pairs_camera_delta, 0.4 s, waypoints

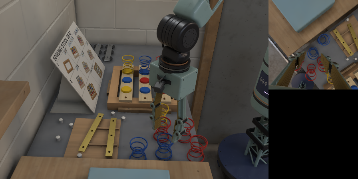R 109 132 898, -2 84 55, -69 -41 59, 75. Base. Camera 1575, 2 -84 -55

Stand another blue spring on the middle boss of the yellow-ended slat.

position x=+1 y=+25 z=+17 rotation rx=-0.1 ry=+0.0 rz=+0.0 | base forward=+0 left=+0 turn_left=+0.0
